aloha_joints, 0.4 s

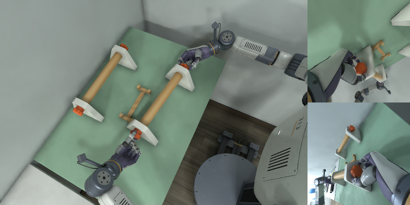R joints -5 43 3 94 114 -54 31, 500 -281 888, 5 100 0, 91 -5 -42, 30, tips 15 15 124, 15 78 125, 7 44 73, -10 41 64, -22 39 57. L joints 28 29 -21 88 86 -87 110, 535 98 887, -6 -100 -1, -2 0 100, 30, tips 15 -16 124, 15 -78 125, 7 -44 74, -10 -40 64, -21 -39 58. Torso joints 682. Base. Camera 330 239 1653, 25 -35 -90, -88 -48 -5
[0.494, 0.498, -0.375, 1.537, 1.498, -1.520, 1.923, 0.32, 0.015, -0.016, 0.124, 0.015, -0.078, 0.125, 0.007, -0.044, 0.074, -0.010, -0.040, 0.064, -0.021, -0.039, 0.058, -0.083, 0.743, 0.061, 1.634, 1.996, -0.945, 0.544, 0.31, 0.015, 0.015, 0.124, 0.015, 0.078, 0.125, 0.007, 0.044, 0.073, -0.010, 0.041, 0.064, -0.022, 0.039, 0.057, 0.682, 0.000, 0.000, 0.000]

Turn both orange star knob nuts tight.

[0.645, 0.442, -0.443, 1.306, 1.633, -1.776, 2.226, 0.31, 0.015, -0.016, 0.124, 0.016, -0.078, 0.126, 0.007, -0.044, 0.074, -0.010, -0.041, 0.066, -0.021, -0.040, 0.060, -0.051, 0.496, 0.216, 1.509, 2.110, -1.084, -0.082, 0.31, 0.015, 0.016, 0.124, 0.015, 0.078, 0.126, 0.007, 0.044, 0.075, -0.010, 0.041, 0.066, -0.022, 0.039, 0.059, 0.682, 0.000, 0.000, 0.000]
